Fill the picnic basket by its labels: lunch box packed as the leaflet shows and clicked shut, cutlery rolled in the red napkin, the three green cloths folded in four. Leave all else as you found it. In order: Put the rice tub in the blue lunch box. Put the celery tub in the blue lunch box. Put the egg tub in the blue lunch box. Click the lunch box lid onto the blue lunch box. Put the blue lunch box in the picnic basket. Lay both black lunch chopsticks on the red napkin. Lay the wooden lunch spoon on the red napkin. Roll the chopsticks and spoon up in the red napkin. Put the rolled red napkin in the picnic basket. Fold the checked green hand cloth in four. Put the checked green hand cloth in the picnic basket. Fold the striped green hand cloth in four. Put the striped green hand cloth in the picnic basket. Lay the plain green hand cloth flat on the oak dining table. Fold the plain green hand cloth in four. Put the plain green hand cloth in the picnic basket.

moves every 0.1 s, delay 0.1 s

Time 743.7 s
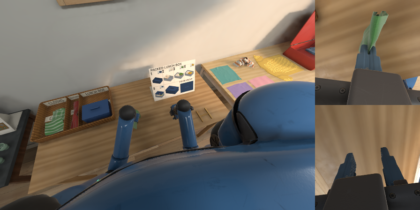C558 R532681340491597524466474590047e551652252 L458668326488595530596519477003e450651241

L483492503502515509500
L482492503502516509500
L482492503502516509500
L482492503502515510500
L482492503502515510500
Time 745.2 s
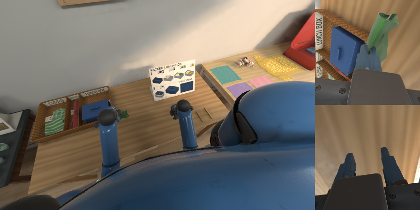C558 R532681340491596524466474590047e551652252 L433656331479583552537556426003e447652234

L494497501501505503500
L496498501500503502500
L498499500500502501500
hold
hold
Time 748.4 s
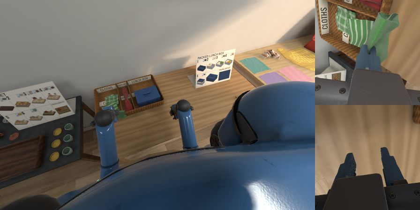C558 R532681340491597525466474590047e553652253 L431655331480582554530558424003e449652235

B500525500
L502499501 B500519500
B500513500
hold
hold
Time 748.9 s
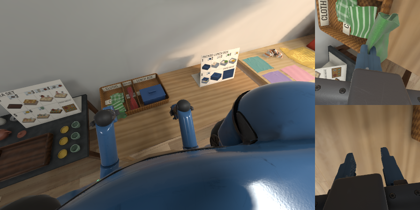C558 R532681340491597525466474590047e552652252 L431655331480582554530558424003e448652234

hold
hold
hold
hold
hold
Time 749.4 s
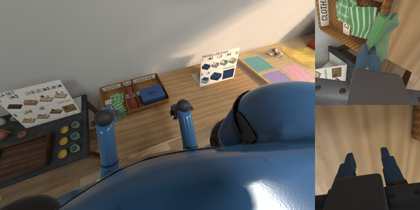C558 R532681340490597524466474590047e551652252 L431655331479582554530558424003e447652234

hold
hold
L494500514501500501500
L487501527502500501500
L484502531502500500500
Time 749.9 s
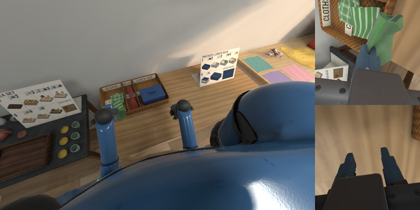C558 R532681340490596525466474590047e550652252 L428655336479581555529559424003e447652236

L484502531502500501500
L485501531502500501500
L486500531503500501500
L486500531503500501500
L486501531503500501500
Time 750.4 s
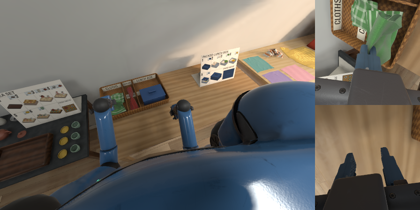C558 R532681340491596524466474590047e551652252 L420656353478579558528562427003e444650249

L485501531
L485501530502500501500
L485501530503500501500
L486502530503500501500
L487502529502500501500
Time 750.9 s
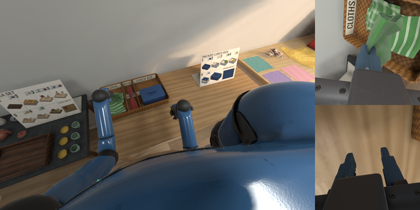C558 R532681340491597524466474590047e551652251 L412657370477576561528565429003e441645262

L487503529502500501500
L488504528503500501500
L489505527503500501500
L489506525502500501500
L490507524502500501500
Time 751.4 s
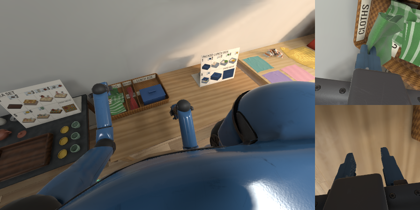C558 R532681340491597524466474590047e551652252 L405660386475573564527568432003e437639273

L491508524503500501500
L492508523503500501500
L492508520502500501500
L493508518502500501500
L495509515
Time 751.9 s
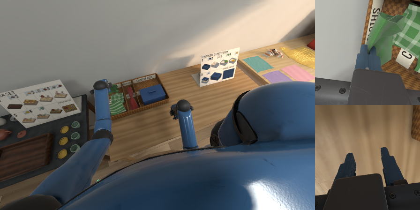C558 R532681340491596524466474590047e551652252 L399664399474570566525571435003e434633282

L497509511
L498510507
L498510505
L498510504
L499509504
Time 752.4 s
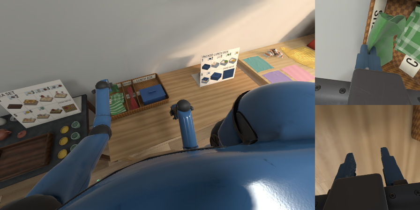C558 R532681340491597524466474590047e551652252 L398670404474570567525572435003e432628287

L499510504
L499509503
L499505501
L500501500
hold
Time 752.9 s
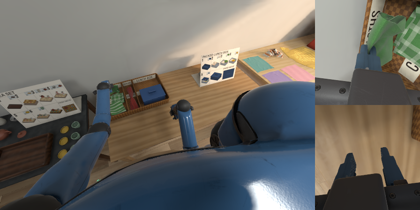C558 R532681340491597524466474590047e551652252 L397675406474570567525572435003e432626289

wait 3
L499503504501500500500
L497506506502500501500
L497507505502500501500
L499507503502500501500
L500507500
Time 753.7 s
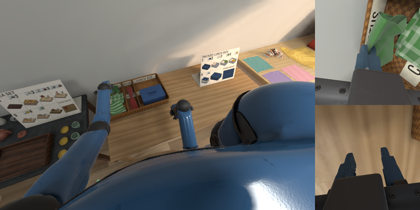C558 R532681340491597524466474590047e551652252 L396677408473568569525574437003e431624291

L502507496
L503506493
L503505492
L503505491
L504504491499500500500
